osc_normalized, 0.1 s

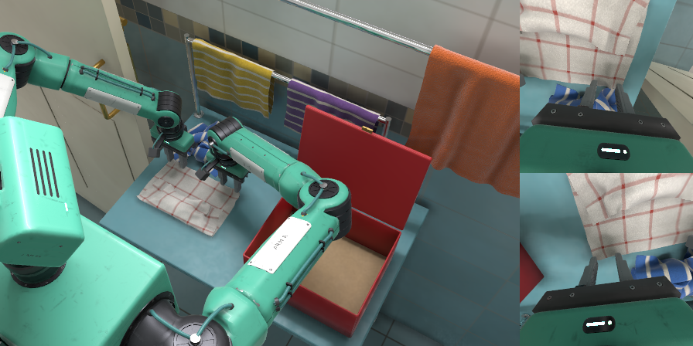R 595 61 42, 0 1 -100, 0 100 1, 34. L 585 233 39, -2 0 -100, -1 100 0, 35. Base. Camera -87 -480 1328, 48 31 -82, 53 -85 -1

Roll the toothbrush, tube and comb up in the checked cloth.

[0.000, 0.008, -0.038, -0.005, -0.003, 0.005, 0.38, -0.001, -0.012, -0.036, -0.005, -0.004, 0.007, 0.37, 0.000, 0.000, 0.000]
